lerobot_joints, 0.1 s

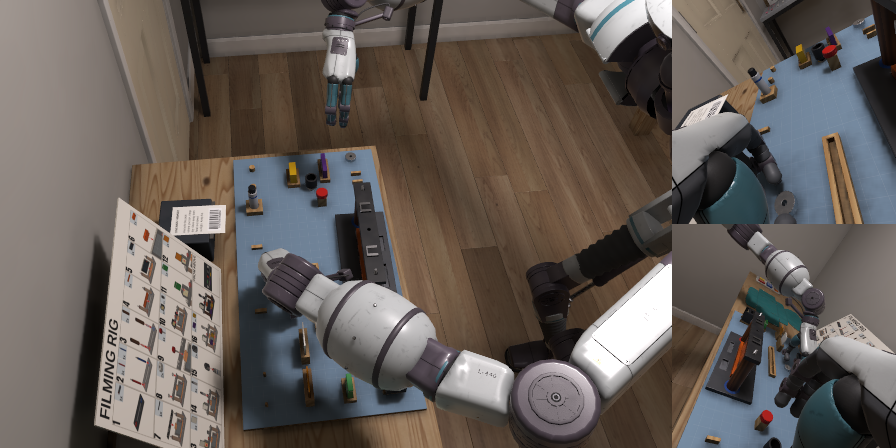R joints 88 70 -54 106 117 -63 -48, 666 -296 184, 6 20 -98, 28 94 21, 48, tips 21 24 153, 33 93 155, 9 93 155. L joints 107 36 -88 81 100 -51 -34, 828 65 23, 0 0 -100, -33 94 0, 21, tips 24 -29 133, 25 -87 135, 9 -54 92. Torso joints 410. Base. Camera 828 760 1167, -9 -60 -79, -99 13 1
{"right_j1.pos": 88.2, "right_j2.pos": 70.4, "right_j3.pos": -53.7, "right_j4.pos": 105.8, "right_j5.pos": 116.7, "right_j6.pos": -62.9, "right_j7.pos": -47.5, "right_grip.pos": 41, "right_thumb_x.pos": 21.2, "right_thumb_y.pos": 24.0, "right_thumb_z.pos": 153.2, "right_index_x.pos": 33.4, "right_index_y.pos": 92.7, "right_index_z.pos": 155.1, "right_middle_x.pos": 8.5, "right_middle_y.pos": 92.6, "right_middle_z.pos": 154.5, "left_j1.pos": 106.8, "left_j2.pos": 36.2, "left_j3.pos": -87.9, "left_j4.pos": 80.8, "left_j5.pos": 100.5, "left_j6.pos": -50.8, "left_j7.pos": -33.7, "left_grip.pos": 18, "left_thumb_x.pos": 24.1, "left_thumb_y.pos": -29.2, "left_thumb_z.pos": 132.8, "left_index_x.pos": 25.1, "left_index_y.pos": -86.8, "left_index_z.pos": 134.8, "left_middle_x.pos": 8.8, "left_middle_y.pos": -54.1, "left_middle_z.pos": 91.9, "t1.pos": 410.0, "forward.pos": 0.0, "left.pos": 0.0, "turn_left.pos": 0.0}

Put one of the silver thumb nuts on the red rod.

{"right_j1.pos": 88.4, "right_j2.pos": 70.5, "right_j3.pos": -53.5, "right_j4.pos": 105.7, "right_j5.pos": 116.8, "right_j6.pos": -63.1, "right_j7.pos": -47.5, "right_grip.pos": 41, "right_thumb_x.pos": 21.3, "right_thumb_y.pos": 24.0, "right_thumb_z.pos": 153.2, "right_index_x.pos": 33.4, "right_index_y.pos": 92.5, "right_index_z.pos": 155.0, "right_middle_x.pos": 8.5, "right_middle_y.pos": 93.1, "right_middle_z.pos": 154.5, "left_j1.pos": 106.8, "left_j2.pos": 36.0, "left_j3.pos": -89.0, "left_j4.pos": 80.4, "left_j5.pos": 100.9, "left_j6.pos": -49.6, "left_j7.pos": -34.3, "left_grip.pos": 18, "left_thumb_x.pos": 24.1, "left_thumb_y.pos": -28.2, "left_thumb_z.pos": 132.9, "left_index_x.pos": 25.1, "left_index_y.pos": -87.8, "left_index_z.pos": 134.8, "left_middle_x.pos": 8.8, "left_middle_y.pos": -54.1, "left_middle_z.pos": 92.9, "t1.pos": 408.5, "forward.pos": 0.2, "left.pos": 0.0, "turn_left.pos": 0.0}
